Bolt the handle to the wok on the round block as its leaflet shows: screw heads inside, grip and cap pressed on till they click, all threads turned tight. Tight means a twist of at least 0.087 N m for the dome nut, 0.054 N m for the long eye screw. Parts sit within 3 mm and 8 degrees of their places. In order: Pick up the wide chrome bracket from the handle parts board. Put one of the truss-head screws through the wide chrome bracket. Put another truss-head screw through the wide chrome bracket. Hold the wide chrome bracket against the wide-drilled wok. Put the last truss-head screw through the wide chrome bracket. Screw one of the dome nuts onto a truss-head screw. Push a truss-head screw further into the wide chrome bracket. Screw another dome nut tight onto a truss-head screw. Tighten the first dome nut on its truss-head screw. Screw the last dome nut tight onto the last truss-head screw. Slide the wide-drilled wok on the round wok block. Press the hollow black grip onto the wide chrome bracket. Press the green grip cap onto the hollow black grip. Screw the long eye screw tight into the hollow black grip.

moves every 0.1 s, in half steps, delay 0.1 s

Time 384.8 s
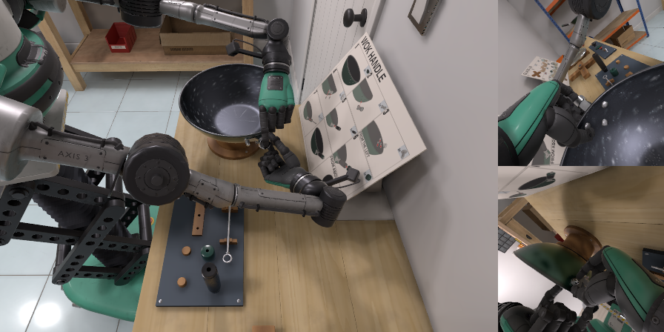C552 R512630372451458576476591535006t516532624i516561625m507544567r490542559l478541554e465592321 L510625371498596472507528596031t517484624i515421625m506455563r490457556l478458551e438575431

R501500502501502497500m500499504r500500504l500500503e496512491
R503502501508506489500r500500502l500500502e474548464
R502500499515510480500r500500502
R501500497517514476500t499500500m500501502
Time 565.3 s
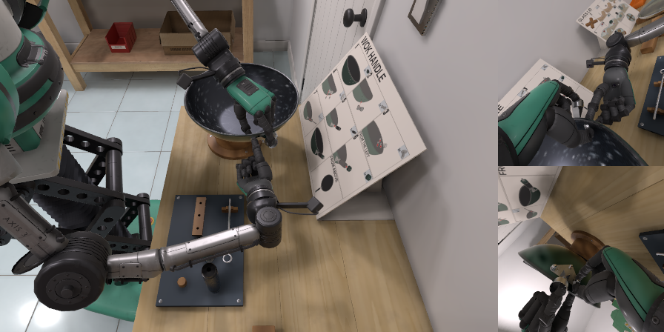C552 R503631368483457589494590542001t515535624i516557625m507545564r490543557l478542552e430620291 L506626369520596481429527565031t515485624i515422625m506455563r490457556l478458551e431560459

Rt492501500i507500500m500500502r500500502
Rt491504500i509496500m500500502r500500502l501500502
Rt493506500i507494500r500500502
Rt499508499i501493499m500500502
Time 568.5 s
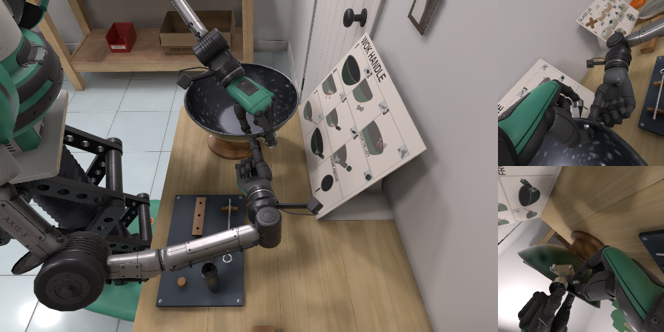C552 R503631368483457589494590542000t509538625i521554625m507545570r490542562l478541556e430620291 L506626369520596481429527565031t515485624i515422625m506455563r490457556l478458551e431560459

Rt510514495
Ri499488495
hold
Rt504498500i498503500
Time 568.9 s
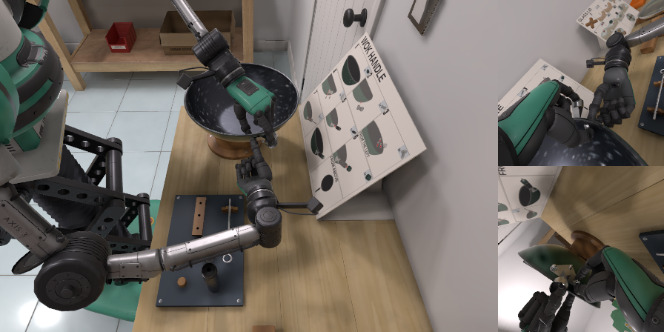C552 R503631368483457589494590542000t512536625i517555625m507545570r490542562l478541556e430620291 L506626369520596481429527565031t515485624i515422625m506455563r490457556l478458551e431560459

Rt504495500i499506500
Rt502496500i500505500
Rt497498500i504503500
Rt491502499i508499500
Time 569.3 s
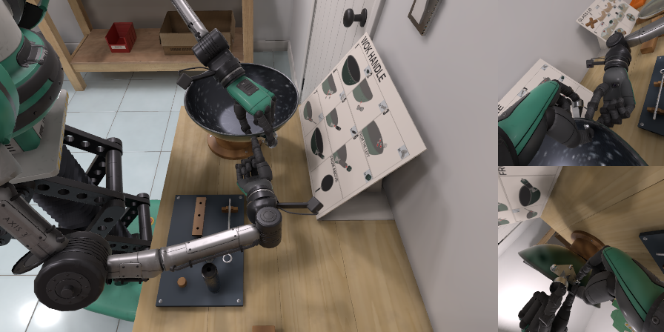C552 R503631368483457589494590543005t515532625i516560625m507545570r490542562l478541556e430620291 L506626369520596481429527565031t515485624i515422625m506455563r490457556l478458551e431560459

Rt490505499i510496500
Rt493506500i506494500
Rt501508500i501492499
Rt508511499i496489497
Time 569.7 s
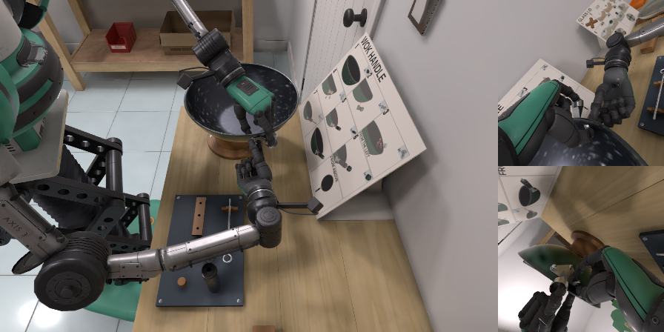C552 R503631368483457589494590543000t505536624i526557625m507545570r490542562l478541556e430620291 L506626369520596481429527565031t515485624i515422625m506455563r490457556l478458551e431560459

Rt511513498i494487496
R500500500t512508499i496492497
hold
Rt512508498
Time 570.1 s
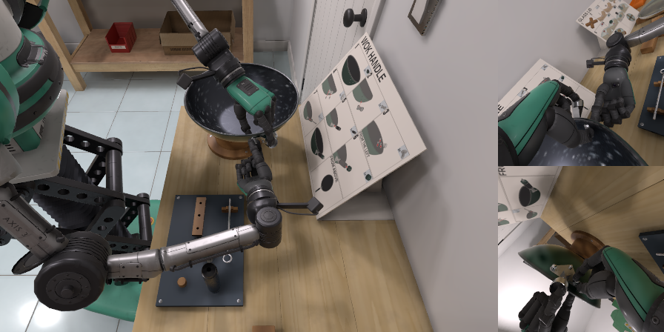C552 R503631368483457589494590542000t506540625i522553626m507545570r490542562l478541556e430620291 L506626369520596481429527565031t515485624i515422625m506455563r490457556l478458551e431560459

Rt512510497i497491496
Rt512511496i497490495
Rt512511496i497489495
Rt511511496
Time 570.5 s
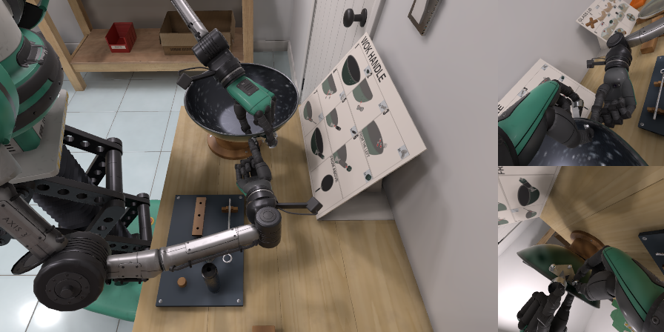C552 R502631368482457589494590542000t508540624i519554625m507545570r490542562l478541556e430620291 L506626369520596481429527565031t515485624i515422625m506455563r490457556l478458551e431560459

hold
Rt511512496
Rt507496500i498503500
Rt507493501i498506500
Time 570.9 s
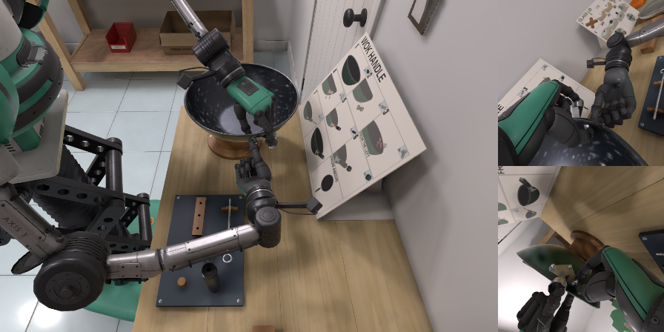C552 R502631368482457589494590542000t509539624i518554625m507545570r490542562l478541556e430620291 L506626369520596481429527565031t515485624i515422625m506455563r490457556l478458551e431560459

Rt506493501i498506500
Rt501497500i502504500
Rt494500500i507500500
Rt490504500i510497500
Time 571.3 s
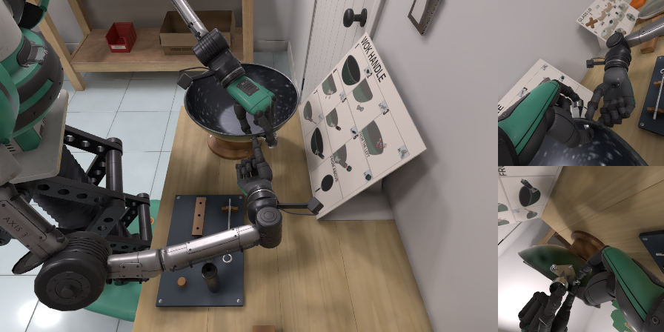C552 R503631368483457589494590542006t514532624i517560625m507545570r490542562l478541556e430620291 L506626369520596481429527565031t515485624i515422625m506455563r490457556l478458551e431560459

Rt491505500i509495500
Rt497507500i503494500
Rt505510499i497490498
Rt511513498i494487496
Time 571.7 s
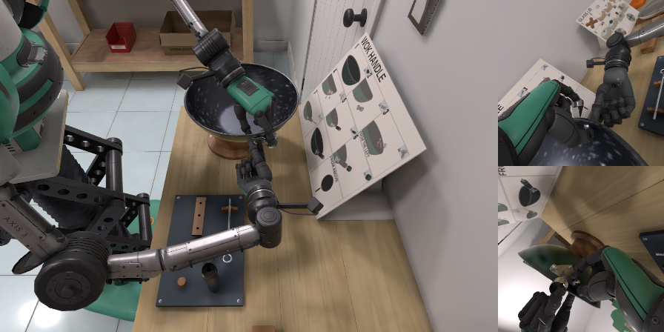C552 R503631368483457589494590543000t506539625i525553625m507545570r490542562l478541556e430620291 L506626369520596481429527565031t515485624i515422625m506455563r490457556l478458551e431560459

Rt512508499i495491497
hold
Rt512508498
hold
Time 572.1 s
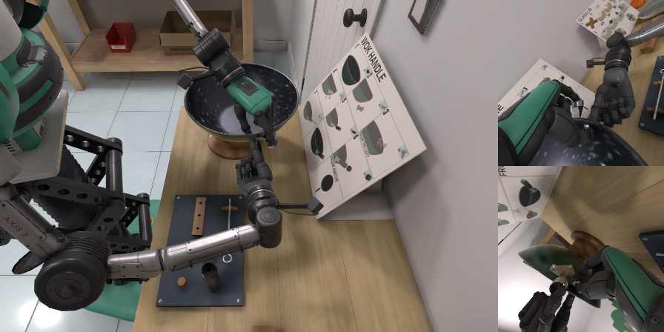C552 R503631368483457589494590543000t508539625i522553625m507545570r490542562l478541556e430620291 L506626369520596481429527565031t515485624i515422625m506455563r490457556l478458551e431560459

Rt512511496i498491495
Ri497490495
Rt511512496i497489495
Rt511513495
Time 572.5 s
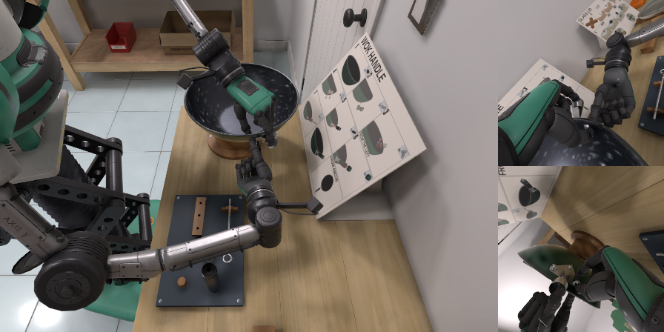C552 R503631368482457589494590542000t509539624i519555625m507545570r490542562l478541556e430620291 L506626369520596481429527565031t515485624i515422625m506455563r490457556l478458551e431560459

Rt510513495
Rt506512496
Rt506505498i501494497
Rt506496500i499503500
Rt506493501i499507501
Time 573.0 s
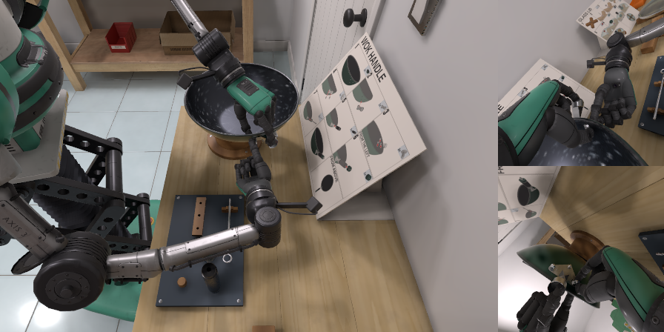C552 R502631368482457589494590542000t510538624i517555625m507545570r490542562l478541556e430620291 L506626369520596481429527565031t515485624i515422625m506455563r490457556l478458551e431560459

Ri499506501
hold
Rt500499500
Ri501501500
Ri499500500
Ri500501500m500499503r500500502l500500501
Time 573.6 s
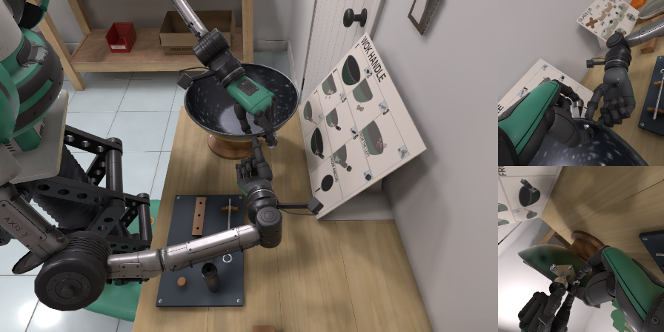C552 R503631368483457589494590542006t515532624i516561626m507545570r490542562l478541556e430620291 L506626369520596481429527565031t515485624i515422625m506455563r490457556l478458551e431560459

Ri499501500m500499504l500500502
Rm500499504l501498504
Rr500499501
Rr500499501
hold
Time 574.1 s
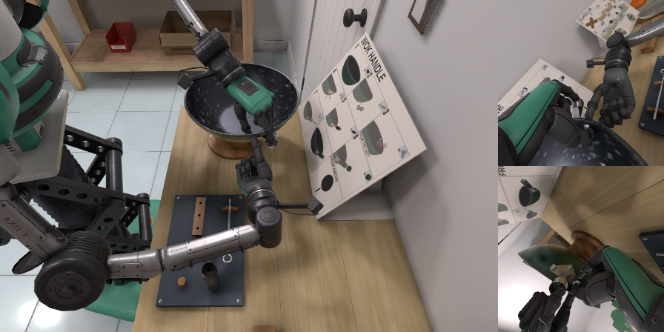C552 R503631368483457589494590542006t515532624i515562626m507544574r490540566l479539560e430620291 L506626369520596481429527565031t515485624i515422625m506455563r490457556l478458551e431560459

Rr500499501
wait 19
R498498501502504490500t500501500i500499500
R497498499502510481500
R497500499503512479500
R497500499503510479500
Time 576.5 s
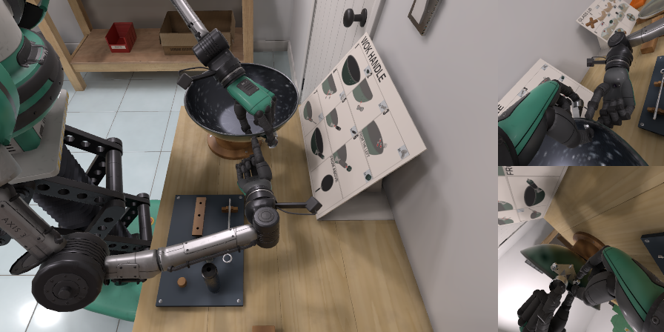C552 R503631368483458589504590543005t515533624i515561626m507544574r490540566l479539560e427621291 L506626369520596481429527565031t515485624i515422625m506455563r490457556l478458551e431560459

R499500498504506485500
R500500500502504495500
R498500501
hold
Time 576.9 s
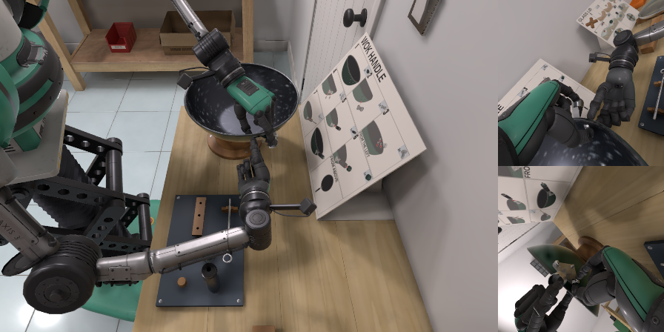C552 R503631368483458589513589545005t515533624i515561626m507544574r490540566l479539560e425622291 L506626369520596481429527565031t515485624i515422625m506455563r490457556l478458551e431560459

hold
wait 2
Rt500502500i500497500
Rt500505500i501495500
Rt500505500i501494500
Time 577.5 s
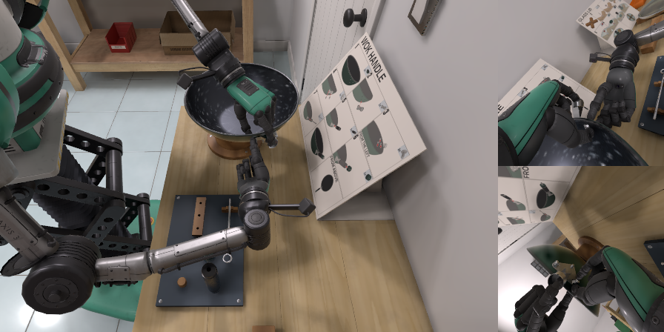C552 R502631368483457589513589545003t515533625i516560626m507544574r490540566l479539560e425622290 L506626369520596481429527565031t515485624i515422625m506455563r490457556l478458551e431560459

Rt500500499i501494500
Rt500504499i500497499
Rt501510497i501491497m500500498r500500498l500500498
Rt501516495i502487494m500500497r500500497l500500497
R500498500t502518494i503485494m500500497
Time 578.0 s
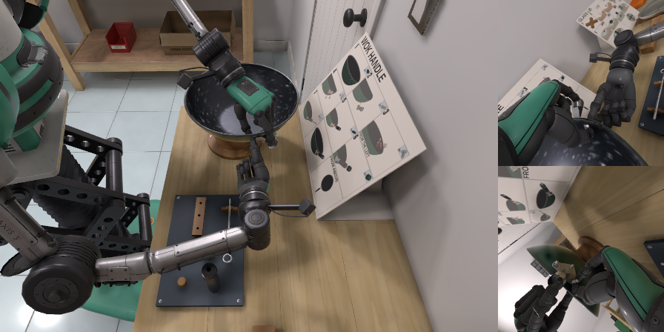C552 R502631368483458589513589545000t515535624i516556626m507544573r490540565l479539559e425622290 L506626369520596481429527565031t515485624i515422625m506455563r490457556l478458551e431560459

Ri503484494m500500497r500500497l501500497
Rt502514495i502487495m500500497r500500497
Rt503515495i502485494m500500497l501501498
Rt506514495m500500497r500500497l500500498
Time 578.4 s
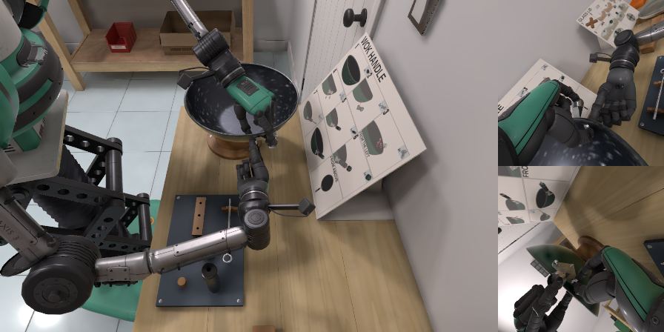C552 R502631368483458589512589545000t512538624i517555625m507544570r490540561l479539556e425622290 L506626369520596481429527565031t515485624i515422625m506455563r490457556l478458551e431560459

Ri503485494m500500497l500500498
Rm500500497r500501497l500500498
Rt507517494i503482492m500500497l500501498
Rt508522491i504477489
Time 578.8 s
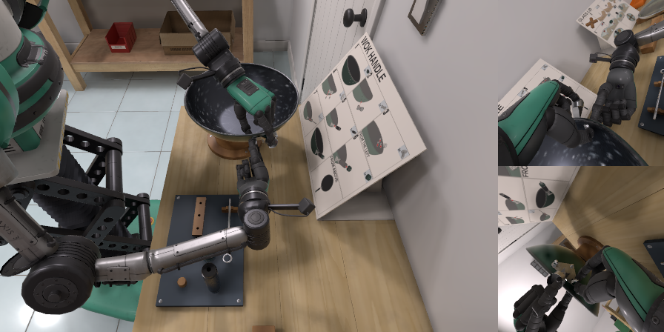C552 R502631368483458589512589545000t512539623i517555625m507544566r491540558l479540553e425622290 L506626369520596482429527565031t515485624i515422625m506455563r490457556l478458551e431560459

Rt508523490i504476488m500501498r499501499l500501499
Rl500501499
Rt509521491r499501499 Lt503483497
Rt505513494r500501499l500501499
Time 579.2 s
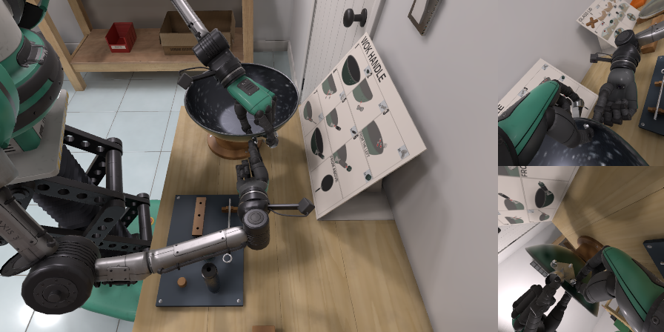C552 R502632368483458589512589544000t513550619i517551624m507545563r490541557l478541552e425622291 L506625369520596481429527564031t515484624i515422625m506455563r490457556l478458551e431560459

hold
Ri503480490r500502499
Rt506508497i503482491r500501500
Rt506499501i501491496m500499503r500500503l500499501
Rt506487505i499504500m500499504r500499504l500499504
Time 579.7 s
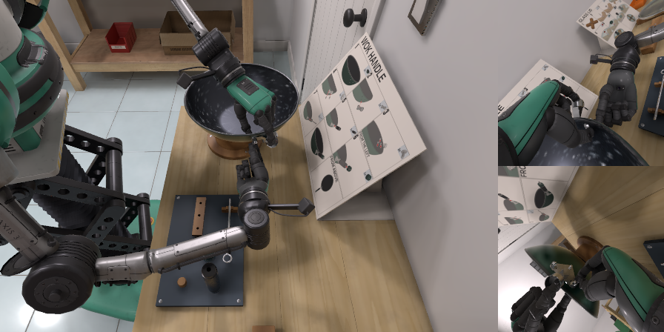C552 R502631368483458589512589544000t509552619i517551624m507545563r490543556l478542551e425622291 L506625369520596481429528565031t515484624i515422625m506455563r490457556l478458551e431560459

Rt505482505i498510501m500499506r500498508l501498508
Rt506483505r500499504l501498507
Rt506484504i499507501
Rt507487503m500500502r500500502
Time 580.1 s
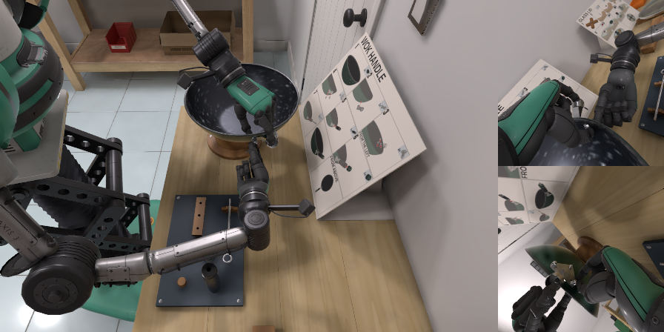C552 R502631368483457589513589545000t512536623i516560625m507544569r490541563l479539559e425622290 L506626368520596481429527565031t515484624i515422625m506455563r490457556l478458551e431560459

Rt504494501i500501500m499500502
Rt500501500
Rm500500502r500500502
Rt498503500m500500502r500499501
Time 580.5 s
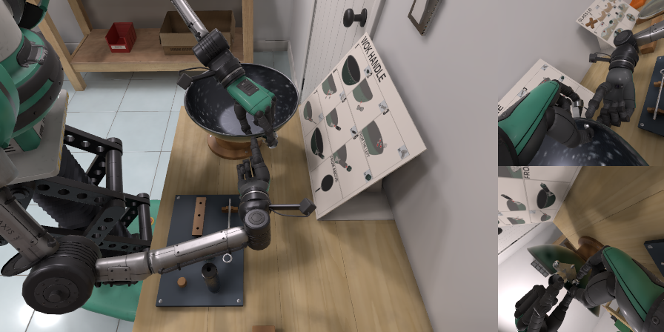C552 R503631368483457589513589545008t516530625i516561625m506544571r490541565l479539559e425622290 L506626368520596481429527565031t515484624i515422625m506455563r490457556l478458551e431560459

Rt499502500m500500502r500499501
Rm500500502
hold
hold
R498498501
hold
hold
R498500501
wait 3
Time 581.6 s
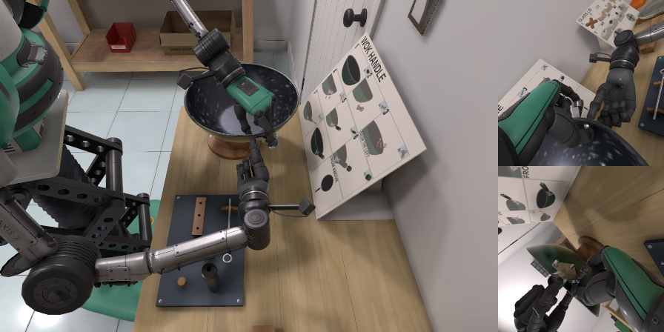C552 R502631368483457589513589545005t515532625i516561625m506544574r490540566l479539559e425622290 L506626368520596481429527565031t515484624i515422625m506455563r490457556l478458551e431560459

hold
R501498502497494508500
R501498502497490517500
R503500501497490521500
R502500499497490521500
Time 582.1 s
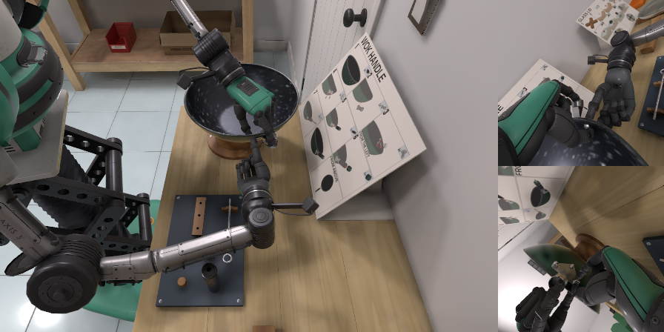C552 R502631368483457589504590544005t515532625i516561625m506544574r490540566l479539559e427621291 L506626368520596481429527565031t515484624i516422625m506455563r490457556l478458551e431560459

hold
R500500500498496505500
hold
hold
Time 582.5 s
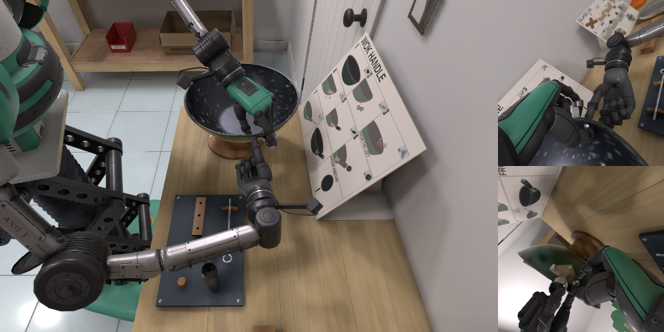C552 R503631368482457589494590543005t515532625i516561625m506544574r490540566l479539559e430620291 L506626368520596481429527565031t515484624i516422625m506455563r490457556l478458551e431560459

hold
hold
R501496502
hold
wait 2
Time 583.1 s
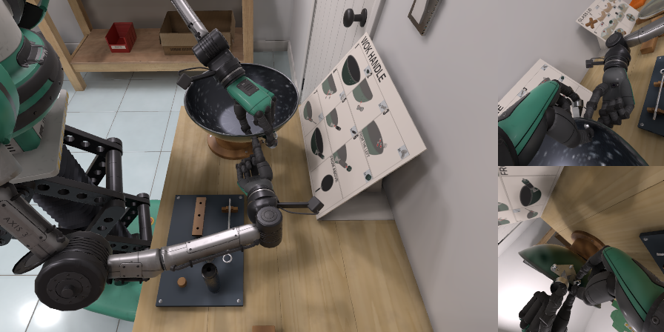C552 R503631368482457589495590542005t515532625i516561625m506544574r490540566l479539559e431620291 L506626368520596481429527565031t515484624i516422625m506455563r490457556l478458551e431560459

R497500499
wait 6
Rt500502500
Rt500506500i500497501
hold
Rt499501499i500496500
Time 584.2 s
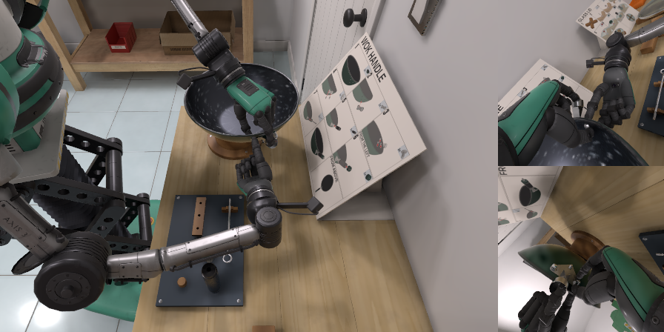C552 R503631368482457589495590543003t515534625i516560626m506544574r490540566l479539559e430620291 L506626368520596481429527565031t515484624i516422625m506455563r490457556l478458551e431560459

Rt500500499i501493499
Rt500505499i501496499
Rt500510498i501493498m500500499r500500499l500500499
Rt501515496i502488496m500500497r500500497l500500497
Rt502518494i503484494l501500497
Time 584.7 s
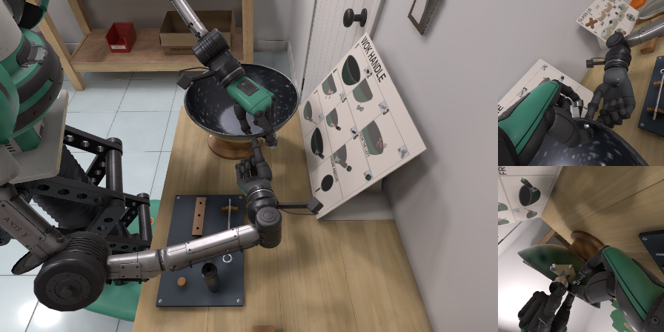C552 R503631368482457589495590542000t515536625i516558626m506544573r490540565l478539558e430620291 L506626368520596481429527565031t515484624i516422625m506455563r490457556l478458551e431560459

Rm500500497r500500497
Rt501516495m500500497r500500497l501501498
Rm500500497l501501498
Rm500500497r500500497l500500498
